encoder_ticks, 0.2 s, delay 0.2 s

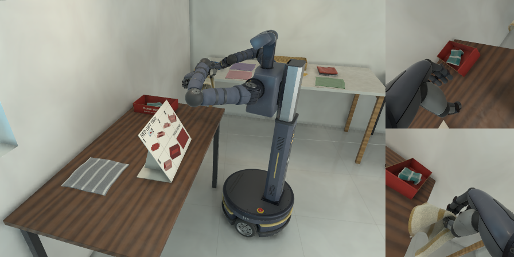R joints 104 59 -95 133 45 -68 75, 520 -162 1019, 34 6 -94, 93 16 34, 4, tips 16 41 122, 21 59 125, 5 60 125, -13 56 122, -28 59 109. L joints 98 55 -74 128 70 -84 60, 480 158 1055, 10 -2 -99, -97 22 -11, 52, tips 15 -13 124, 21 -80 125, 4 -80 126, -13 -81 122, -27 -83 110. Torso joints 620. Base. Camera -363 1579 1703, 44 -75 -50, -86 -50 -1
3229,2715,963,3558,2564,1270,2903,4,16,41,122,21,59,125,5,60,125,-13,56,122,-28,59,109,3161,2675,1210,3508,2845,1095,2735,52,15,-13,124,21,-80,125,4,-80,126,-13,-81,122,-27,-83,110,620,0,0,2048

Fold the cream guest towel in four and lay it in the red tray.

3229,2716,963,3559,2563,1270,2904,0,16,48,120,20,54,123,5,58,124,-13,56,122,-28,59,109,3161,2675,1210,3509,2845,1095,2735,52,15,-13,124,21,-80,125,4,-80,126,-13,-81,122,-27,-83,110,620,0,0,2201
